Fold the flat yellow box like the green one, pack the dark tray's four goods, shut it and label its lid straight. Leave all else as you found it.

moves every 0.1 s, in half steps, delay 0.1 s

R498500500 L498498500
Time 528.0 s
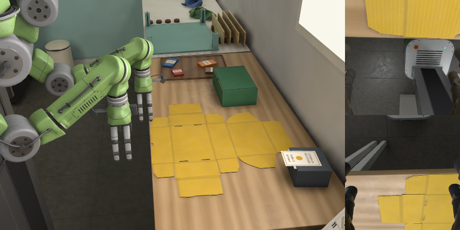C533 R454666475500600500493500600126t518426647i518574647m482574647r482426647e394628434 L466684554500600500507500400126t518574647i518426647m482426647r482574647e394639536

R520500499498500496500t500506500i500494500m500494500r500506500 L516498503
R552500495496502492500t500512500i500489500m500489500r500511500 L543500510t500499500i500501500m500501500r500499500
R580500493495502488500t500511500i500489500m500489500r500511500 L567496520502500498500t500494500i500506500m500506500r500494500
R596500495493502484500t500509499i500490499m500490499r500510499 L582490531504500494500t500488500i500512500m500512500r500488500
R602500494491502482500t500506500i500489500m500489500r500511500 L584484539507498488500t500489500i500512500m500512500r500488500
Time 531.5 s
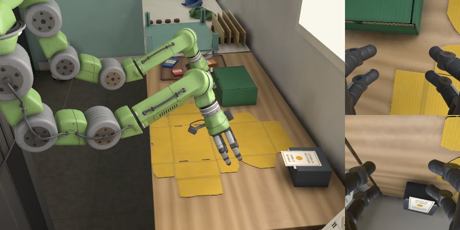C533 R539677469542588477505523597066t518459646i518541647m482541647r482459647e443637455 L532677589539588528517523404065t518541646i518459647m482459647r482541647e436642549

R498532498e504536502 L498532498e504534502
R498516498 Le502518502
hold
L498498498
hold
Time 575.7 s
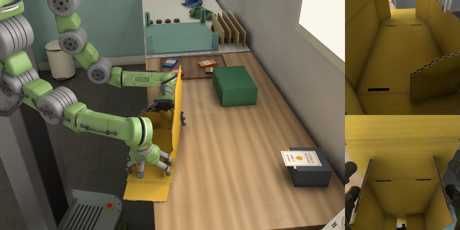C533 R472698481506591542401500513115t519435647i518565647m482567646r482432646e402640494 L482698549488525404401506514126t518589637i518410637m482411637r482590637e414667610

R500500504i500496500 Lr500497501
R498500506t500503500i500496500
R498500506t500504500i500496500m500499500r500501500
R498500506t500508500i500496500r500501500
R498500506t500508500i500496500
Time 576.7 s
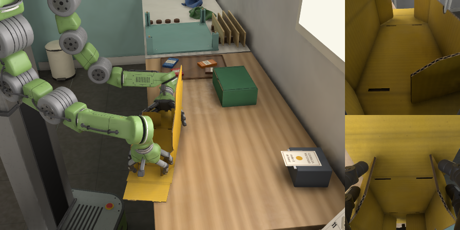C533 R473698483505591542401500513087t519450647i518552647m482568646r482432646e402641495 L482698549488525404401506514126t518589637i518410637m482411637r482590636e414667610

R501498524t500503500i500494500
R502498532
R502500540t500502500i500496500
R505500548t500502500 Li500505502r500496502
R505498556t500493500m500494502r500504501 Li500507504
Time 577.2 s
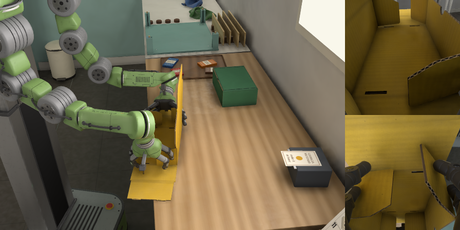C533 R474698490506591542401500513077t519453647i518546647m482570645r482432646e401642498 L482698549489525404401506513126t518589637i518406634m482411637r482588638e414667610

R505500554t500497501i500490500m500486504r500513503 L496500496i500508505
R503498548t500503501i500483499m500479504r500524505 Li500507505
R497498514t500512500i500478497m500474503r500533506 Li500508505
R492498472t500510499 Lt500495504i500509506r500492505
R491498440500492498500t500507499i500487497m500478501r500534505 Lt500494504i500510506r500491505
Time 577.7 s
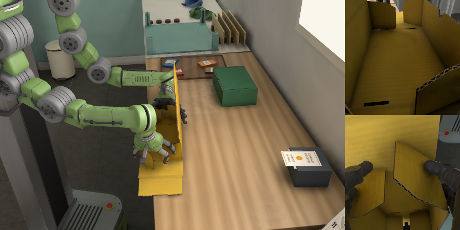C533 R474698496507591541401500516058t519457648i518531646m482557649r482432646e399644501 L483698550490524403401506512126t518592635i518407634m482410636r482593634e413667610

R488498425498492500500i500492499m500483501r500525502 Li500510506r500492505
R490496426494496500500t500498500i500503501m500495500r500508500 Lt500497502r500494504
R491494440492498500500t500494500i500516503m500504498r500497498
R489494451490502503500t500485500i500531503m500516497r500485497 Li500503503
R489494455490508503500t500496500i500513501m500500497r500500497 Li500503502r500496502
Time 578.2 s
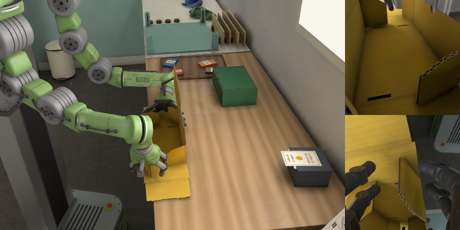C533 R472697478505592538401500513059t519457647i518532646m482541649r482458649e402641494 L482698549488525404401506514126t518589637i518414638m482410637r482588638e414667610

R488496457492516504500i500508499m500501498r500499498 Li500502502
R486498457492522504500t500499499i500506499m500503499r500497499 Lr500497501
R484502457492532506500t500491500i500513500m500512500r500488500 Lt501498500r500498501
R480504459492538506500t500496500i500503500m500502500r500498500 Li500503502
R478504461492542508500t500497500i500504500m500504500r500496500 Li500502501r500499501
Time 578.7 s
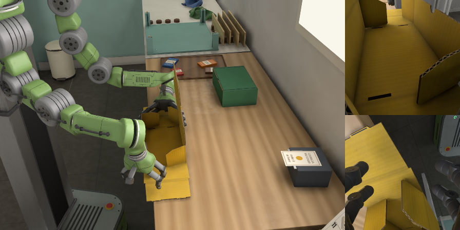C533 R469697466508595530406497534088t519448647i518552647m482552647r482448647e401641492 L482698549488525404401506514126t519589637i518412638m482410637r482587638e414667610

R478506461492546508500i500501500m500501500r500499500
R480506461492548508500t500494500i500508500m500508500r500492500 Lt499499501r500499500
R480506461494548508500t500498500i500501500m500501500r500499500
R480504461494546508500t500495500i500505500m500505500r500495500e492504496 Li500501500r500500499
R478506461492546508500t500499500i500501500m500501500r500499500e492502496
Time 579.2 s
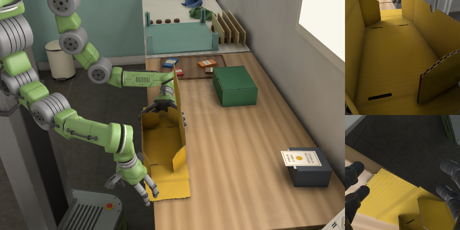C533 R464699455512597521430493571095t519444647i518555647m482555647r482445647e397644491 L482698549488525404401506514126t519589637i518412638m482410637r482587638e414667610

R480504461492546508500t500494500i500507500m500507500r500493500 Lr500501500
R480504461492546508500t500498500i500501500m500501500r500499500 Li500499500r500501500
R480504461492546508500t500495500i500506500m500506500r500494500 Lr500501500
R480506461492548508500t500499500i500501500m500501500r500499500
R480506461494548508500t500494500i500507500m500507500r500493500
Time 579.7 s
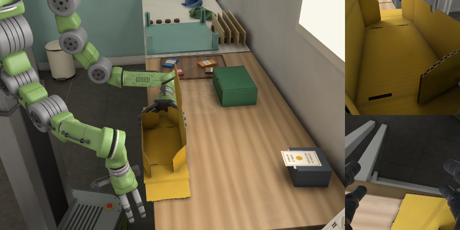C533 R458701444510599509467495594107t519438647i518561647m482561647r482439647e395645490 L482698549488525404401506514126t518590637i518410637m482410637r482589637e414666610

R480506461494546508500t500498500i500501500m500502500r500498500
R480504461492546508500t500494500i500506500m500506500r500494500
R480504461492546508500t500498500i500501500m500501500r500499500
R482504461492546508500t500494500i500506500m500506500r500494500
R482506461492546508500t500498500i500501500m500502500r500499500 Li500502501
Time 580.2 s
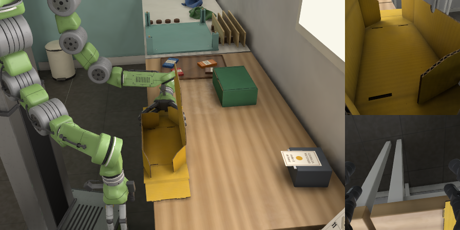C533 R453703433504600500511499599119t519432647i518567647m482567647r482433647e396647487 L482698549488525404401506514126t518590637i518410637m482410637r482589637e414666610

R482504461492546508500t500495500i500506500m500506500r500494500
R482504465494542506500t500491497i500510497m500510497r500490497
R487502479496526504500t500486493i500515493m500515493r500485493
Rt500484489i500517489m500517489r500483489 Lt500498502i500501500
Rt500482487i500519488m500518488r500481488
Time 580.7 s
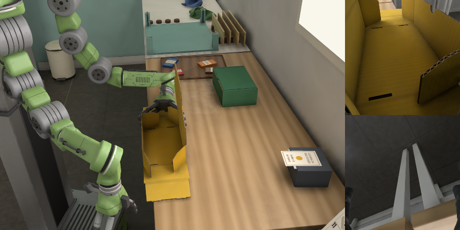C533 R449704424498600496543505590126t519418642i518580643m482581643r482420643e398647483 L482698549488525404401506514126t518590636i518411637m482410637r482589637e414666610

Rt500482486i500519487m500519487r500481487
Rt500489491
Ri500507495r500493495
Lt499497501
R504496506500492500500t500505504i500493504m500493504r500507504
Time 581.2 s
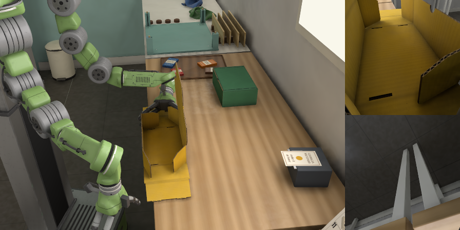C533 R449704424498600495542505590126t519399627i518601630m482601629r482399629e398647483 L482698549488525404401506514126t519590637i518411636m482410637r482589637e414666610

R517492515500474500500t500511509i500487509m500487508r500513509 Lt499497500
R527488522500458500500t500512509i500487508m500487508r500513508
R532486526502450500500t500512509i500489507m500488508r500511507 Lt500498501
R534486526502448502500t500511508i500492505m500489508r500508505 Li500501501
R536486526500448502500t500509507m500496504
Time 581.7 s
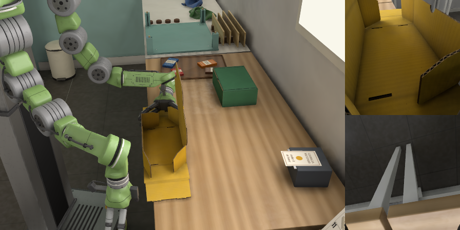C533 R455702429499600496511504599126t519413638i518586639m482586639r482413639e400645484 L482698549488525404401506514126t518589636i518411636m482410637r482589637e414666610

R536486528500448500500t500503502i500496503m500495503r500504503
R534486528502446500500t500502502i500496503m500496502r500504503
R536484528502446500500t500502501i500496503r500505503
R536486530502448500500t500503501i500494503m500491504r500506503e520478503 Li500501502e502502500
R536490530502448500500t500501500i500497501m500498501r500502501
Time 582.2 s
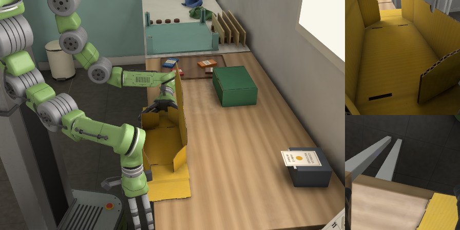C533 R466699436500600496462504593126t519421644i518580644m482579644r482420643e404642485 L482698549488525404401506514126t518589637i518410636m482410637r482589637e414666610

R538492532502448500500t500505503i500494503m500495502r500506503 Li500502502
R538494536502448500500t500510503i500496502m500497501r500509502
R540494540500446500500r500504502 Li500503502
R540498542500446500500t500502501i500496501m500495501r500504501 Li500503502
R541502544502448500500i500495500r500503500
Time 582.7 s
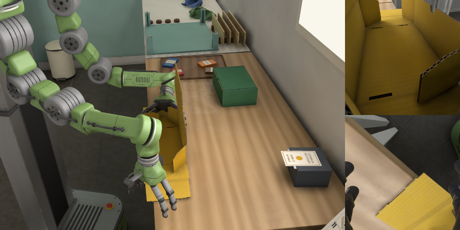C533 R477697445500600497422502563126t519431647i518574646m482573646r482428647e410637487 L482698549488525404401506514126t518589637i518409637m482410637r482589637e414667610

R543504546502448500500t500500501i500496501m500496501r500504501 Li500504501
R543504548502448500500t500510502i500487504m500487504r500513504
R543504548502448500500t500503500i500499500m500499500r500500499
R543504548502446500500t500503500i500492501m500493501r500507501
R541508544500452500500t500496498i500505498m500505498r500494498 Lt500499501
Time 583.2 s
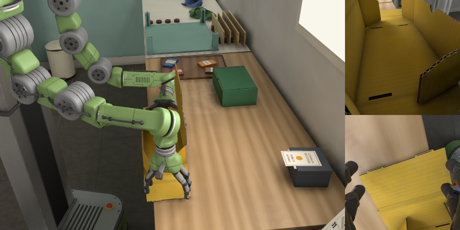C533 R489699457500600500402500518114t519434648i518564649m482564649r482436648e418634490 L482698549488525404401506514126t518589637i518412637m482410637r482589637e414667610

R532514536500462500500 Li500500501
R519520523502474500500 Li500499500
R507528512502488498500i500502499m500503499r500498499
R500524504500496498500 L496498500500496500500t500501499i500498498m500498498r500502498
R496514500 L492498500500490500500
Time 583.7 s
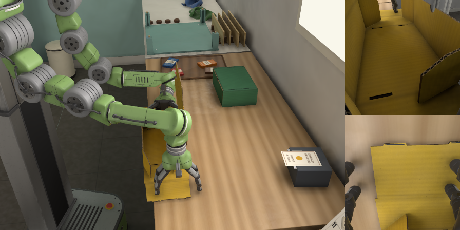C533 R495705464500600500400500492121t519431647i518568647m482568647r482432647e424633492 L482698549488525404401506514126t518590637i518411637m482410637r482589637e414667610

R496504500 L490498501500484502500i500498498
L492500500500480504500
Rm500499500 L494498498500478504500r500501500
L496498494500478504500
L498498492500482502500
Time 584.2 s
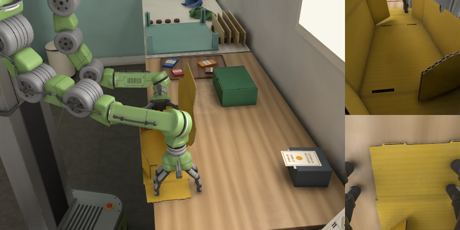C533 R495705464499600500400499491122t519431647i518569646m482569646r482432647e424634492 L481698549502526403400503498126t518594634i518409635m482408635r482592634e404669610

Lt501496503
R494496504504502498500t500502501i500497501m500496501r500503501 Lt501495503i500499500r500498501
R488480509510502499500t500508502i500488503m500488503r500512503
R481472513522502501500t500515503i500478504m500478504r500522504
R473480518538502502500t500519503i500471503m500471503r500529503 Lt500497502
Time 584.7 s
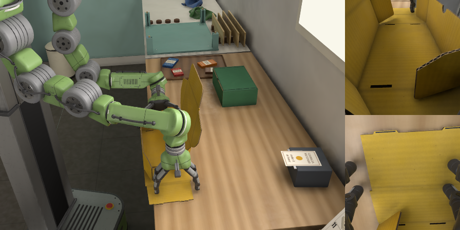C533 R494703465499600505400500492110t519436648i518562648m482562648r482438648e423633492 L481698548508526404400502493126t519591635i518406634m482408635r482592635e400669610

R467490522548500503500t500494498i500508497m500508497r500491497 Li500502502
R467494524550500503500t500488497m500518496r500482496e504496462 Li500503502
R475496517540500504500e504506468 Le502504500
R487498511520500503500i500508498m500511498e505504482 Lt499498501i500504502
Rt500498499m500504499
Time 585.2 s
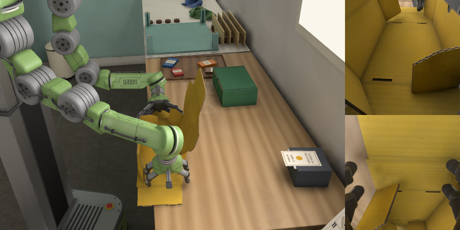C533 R487701471497591541400500492115t519434647i518565647m482565647r482435647e422632484 L481698548508526404400502492126t519590636i518407635m482408635r482591635e400670610

Rm500501500
Rt500499500m500499500
R498498500t500501500
Rt500501500
Lt501499500i500503502
R495498490t500505500i500495500m500495500r500505500
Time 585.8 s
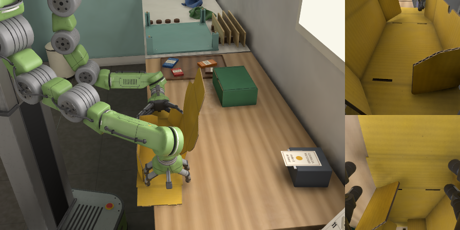C533 R487701472496591542400500492116t519434646i518566646m482567646r482434647e423632483 L481698548508526404400502492126t518591636i518408635m482408635r482591635e400670610

R490496469e503500482 Le504498500
R483494451498504500500t500509500i500491500m500491500r500509500e501500476
R475494447494510504500t500509500i500495500m500495500r500505500e493498478 Lt500499501
R467494456488518509500i500495500m500495500r500505500e483506491
R460494470481528513500t500499500i500498500m500498500r500502500
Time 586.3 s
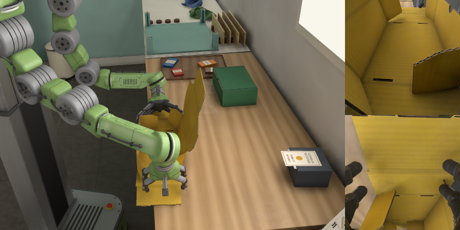C533 R484700463497591541400498495099t519443646i518558646m482558646r482442647e422632479 L481698548508526404400502492126t519591635i518408635m482408635r482591635e400669610

R457494482477534517500t500499501i500491501m500491501r500509501
R455494491475536519500t500497500i500498500m500498500r500502500
R458494494473538520500t500503500i500499500m500498500r500502500
R458496494473538520500t500507500i500491500m500491500r500509500
R459496492475538519500t500501500i500501500m500500499r500499500
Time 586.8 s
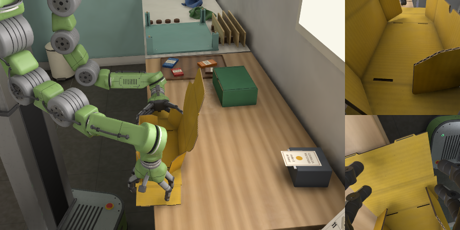C533 R473699456493597522405486528093t519444647i518553647m482553647r482447647e413637485 L481698548508526404400502492126t519592635i518409635m482408635r482591635e400669610

R460496494475538519500t500501500i500502500m500502500r500498500
R468500500477534517500t500499500
R487506513483524513500
R505510520490514509500 Li500502501
R515514523 Lt499498501
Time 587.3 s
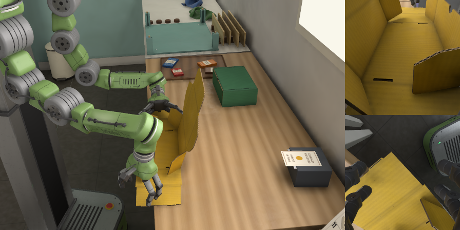C533 R465699455482598505422483560090t519447647i518553647m482553647r482447647e409640491 L481698548508526404400502492126t519592635i518409635m482408635r482591635e400669610

R515518519
R509520512
R502518508500506500500
R501518514502520502500r500497500
R503516518502532502500t500501500i500499500m500499500 L500500500t501499501
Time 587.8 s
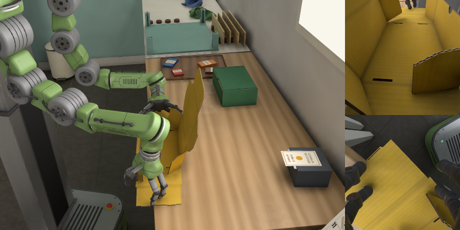C533 R468702459482598504425484564090t519447647i518553647m482553647r482450646e411641492 L481698548508526404400502492126t518591635i518409635m482408635r482591635e400669610

R505514518504538504500
R507514518506540506500r500496501
R507512518506542506500
R507512518504540506500t500497500i500503500m500503500r500491502
R507512520504538506500m500504500r500489502
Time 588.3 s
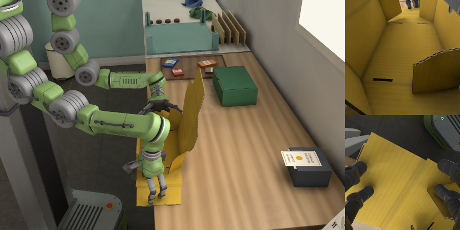C533 R471702463485598510451484585089t519448647i518552647m482553647r482451646e412643491 L481698548508526404400502492126t518591635i518409635m482408635r482591635e400669610

R505512520504534504500t500496500i500504500m500505500r500487501
R503514518504526504500t500495500i500505500m500507499r500484500
R501516514504518504500t500497500i500503500r500485499
R501516514504516504500t500494500i500506500m500510499r500480498
R501516516504514504500t500498500i500502500m500506499r500483498
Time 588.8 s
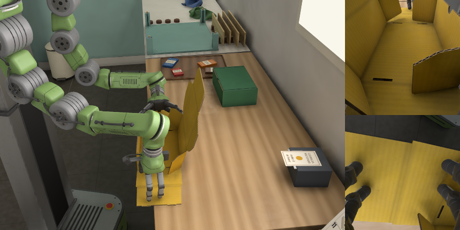C533 R473702467490599513477485596101t519441647i518558647m482559647r482445647e411646493 L481698548508526404400502492126t518591635i518409635m482408635r482591635e400669610

R499516514504510506500t500493500i500507500m500511499r500477496
R499516510504508506500t500498499i500503499m500505499r500482496
R498518508504506504500t500493500i500507500m500510499r500478495
R496518508504506504500t500498500i500503500m500505499r500484495
R496516508504506504500t500493500i500508500m500510499r500482494
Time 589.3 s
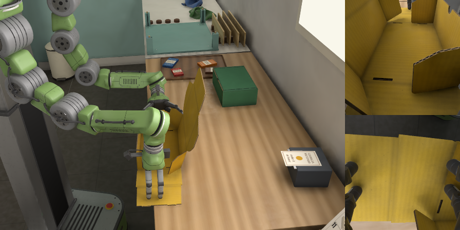C533 R474702471491599512486487598114t519435647i518565647m482568646r482431646e411648495 L481698548508526404400502492126t519591635i518409635m482408635r482591635e400669610

R496514508t500497500i500503500m500505500r500491497
R494512508506504504500t500494500i500507499m500510498r500490496 Lt500499500
R495514510506504502500t500494499m500506498r500503502
R495514510504504502500t500488495i500512495m500511494r500504501
R495516510t500493497i500509497m500499500r500509504
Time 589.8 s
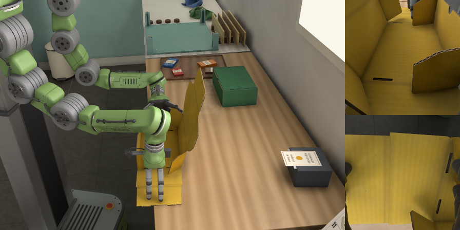C533 R475703473491599511490488599126t518427647i518571647m482580645r482413641e410648496 L481698548508526404400502492126t518591635i518409635m482408635r482591635e400669610

R495516510506502500500t500489494i500515493m500502498r500502500
R493514512506502500500t500497498i500509496m500496501r500509504 Lt500499501
R493514512t500493494i500512492m500503497r500505501
R493514512504500502500t500498498i500507495m500501499r500511505
R493514514t500494495i500512491m500507495r500507502
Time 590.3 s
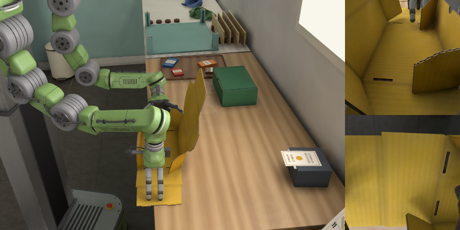C533 R475705475491599510492489599126t518415640i518583642m482581643r482410638e409650497 L481698548508526404400502492126t518592635i518409635m482408635r482591635e400669610

R493514516t500496497i500509493m500505497r500510504 L498500498500500500500
R493514516506502502500t500492492i500513489m500510493r500505501 Li500502502
R495514516t500493494i500510491r500507503 Lt500498502
R493514516504500502500t500490491i500515488m500512492r500500501
R492510506506496502500t500505505i500498502m500491506r500508505
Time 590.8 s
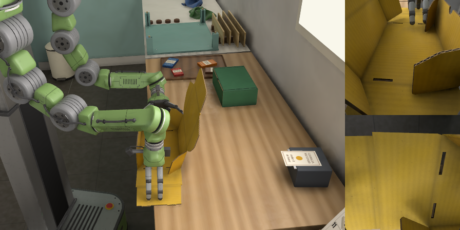C533 R475706478491599509494491599126t518405631i518593634m482591636r482405633e408651499 L481698548508526404400502492126t518592635i518408635m482408635r482591635e400669610

R493498486510492503500t500511510i500489508r500513509
R494488468512488503500i500488509m500490507r500513509
R494484460510488503500t500512508i500491506m500493504r500511507
R495484456510486503500t500513508i500491506m500490506r500509506
R495480456510486501500t500512507i500488506m500486505r500510506 Li500503501
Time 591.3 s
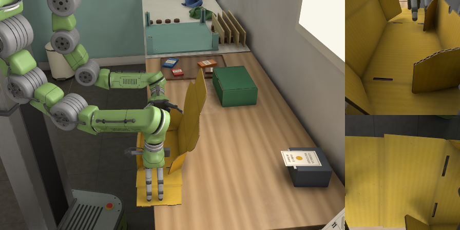C533 R474704474490599511487488598126t518414640i518585641m482584641r482414640e410649496 L481698548508526404400502492126t518592636i518408635m482408635r482591635e400669610

R497478456508490500500t500508504i500486505m500487504r500512506
R500480458506496498500t500507502i500486503m500490502r500513504 Lt500498500
R507482456506510494500t500506501i500490501m500489501r500511502
R517490451503532488500t500505500i500489500m500488500r500511501
R530496456503546486500t500505500i500489500m500489500r500512500 Lt500498501
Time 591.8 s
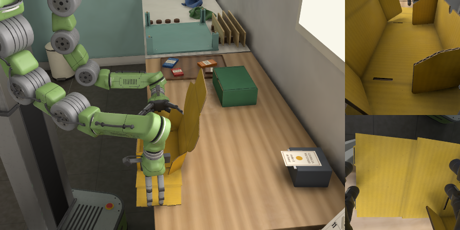C533 R475699462491598517483481597120t518430647i518566647m482566647r482431647e413644489 L481698548508526404400502492126t519591635i518409635m482408635r482591635e400669610

R538498472505552486500t500507500i500489500m500489500r500511500
R545498487507554488500t500509500i500489500m500489500r500511500 L498498502
R548498499505554488500t500509500i500489500m500489500r500511500
R548496503505552488500t500509500i500489500m500489500r500511500
R546496505505548488500t500509500i500490500m500496500r500511500
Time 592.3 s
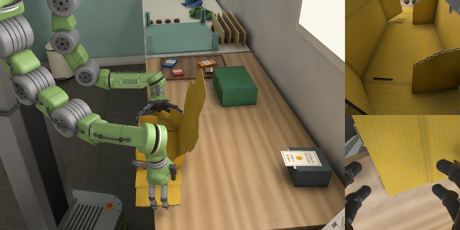C533 R486699455511597522527476593091t518442647i518549647m482548647r482448647e415646483 L481698548508526404400502492126t519591635i518409635m482408635r482591635e399669610

R536496504506538492500t500509500i500496500m500495500r500504500
R516498503504520496500t500509500i500497500r500505500
Rt500509500r500504500 Li500502502
Rt500503499i500490499m500492499r500509499
Rt500499500i500499500m500499500r500501500
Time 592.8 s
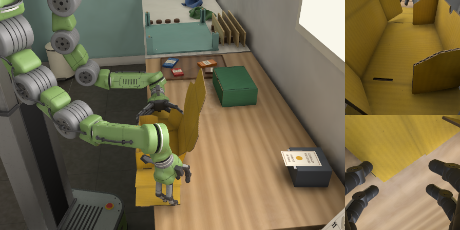C533 R494698455522595521549471582069t518456647i518541647m482540647r482459647e416648484 L481698548508526404400502492126t519591635i518409635m482408635r482591635e399669610

Rt500502500i500501500r500499500
R496502508r500498500
R493508520 Lt500499502
R491512527500502500500
R493514520 Li500502501
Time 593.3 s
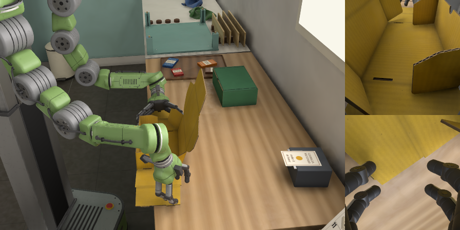C533 R494700458522595521549471582064t518460647i518539647m482539647r482461646e414650486 L481698548508526404400502492126t519592635i518409636m482408635r482591635e400669610

R497514510
R498514504
R496518506500496500500t500496500i500504500m500504500r500496500 Lt500498500
R497518512498488500500
R497516518498480502500t500493500i500504500m500505500r500495500
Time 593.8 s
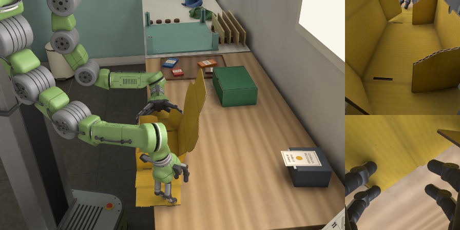C533 R493701460522596519548472583065t518460646i518541647m482541647r482459646e414650487 L481698548508526404400502492126t519591636i518409635m482408635r482591635e400669610

R495516520498474502500t500490500i500505500m500505500r500495500 Li500502501
R493514520500472500500 Lt500499500
R491514519500474500500t500488501i500507500m500507500r500494500 Li500502500
R491514517500474500500t500491501i500504500m500504500r500496500
R491514517502476500500t500486501i500507500m500507500r500492500
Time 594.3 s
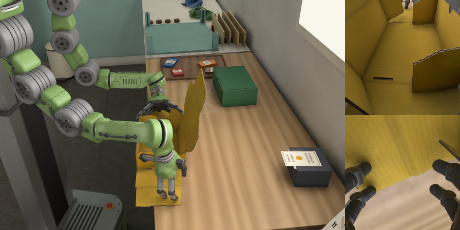C533 R493702463516597519531477592078t519453646i518547647m482547647r482453647e416649488 L481698548508526404400502492126t519591635i518409635m482408635r482591635e400669610

R489514515502478498500t499489500i500504499m500503499r500496500 Li500503502m500503502r500497502
R489514513502482498500t499484499i500509499m500508499r500492500 Lt500496503i500507505m500509505r500491505
R491514511504484498500t499489499i500506499m500504500r500497500 Lt500492504i500513507m500514507r500486507
R493514510504486500500t499483498i500511500m500508500r500493500 Lt500493504i500511506
R493514510502488500500t500489499i500505500m500502500r500498500 Lt500497502i500506503m500502502r500497502
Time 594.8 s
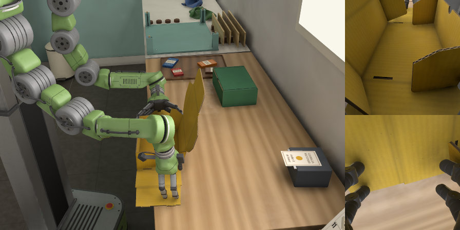C533 R491701467512597519514479597096t518443647i518556646m482556646r482444647e416649490 L481698549508526404400502492126t519589636i518412637m482416639r482586638e400669610

R493514510502492498500t500486498i500510499m500506500r500494500 Li500503502
R493514510502494498500t500495499i500505499m500503500r500497500 Lt500502499i500500501m500495498r500502499
R493514510504494500500t500491498i500510499m500508500r500492500 Lt500502499i500499499m500495497r500502499
R493514510504494500500t500496500i500505500m500503500r500496500 Li500498499m500495497r500503498
R493514510504494500500t500494500i500510499m500508500r500492500 Lm500496498
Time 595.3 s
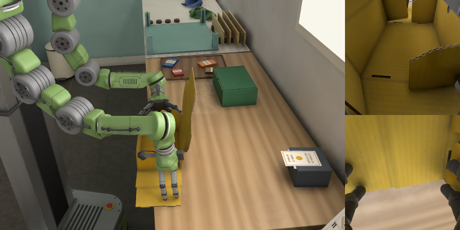C533 R491702470510598517507482598123t518428644i518567646m482564647r482436647e415650492 L481698548508526404400502492126t519589636i518413638m482416639r482585639e400669610

R493514510504494500500t500499501i500506499m500503500r500497500 Lt500501499i500499499m500497498r500502499
R495516510504496500500t500497501i500510499m500508500r500493500 Lr500502499
R495516512504496500500t500501501i500503500m500508499r500497500 Lm500498499
R493516512504496500500t500498499i500503498m500516495r500492497 Li500500501
R495518514t500502501i500499500r500496499
